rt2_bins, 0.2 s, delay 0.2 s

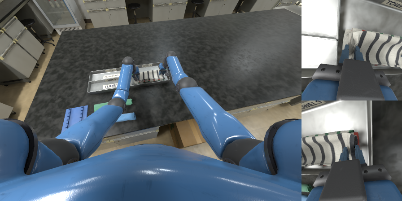R 774 -98 817, 24 20 -95, 23 -96 -14, 24. L 727 132 817, 30 -9 -95, 15 -98 14, 20. Base. Head 0 60. Camera 97 0 1489, 50 0 -87, 0 -100 0

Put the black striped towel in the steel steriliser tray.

0 129 126 128 124 126 126 199 127 131 128 131 127 130 201 128 128 128 128 128
